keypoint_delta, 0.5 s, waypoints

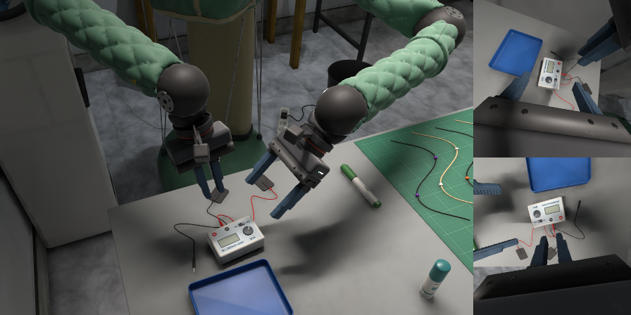R -46 590 532, 21 96 -18, -88 10 -46, 17. L 53 588 514, -63 71 -32, -46 0 89, 85. Camera 711, 0 69 72, 100 0 0

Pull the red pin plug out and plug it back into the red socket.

R504560501 L493561499
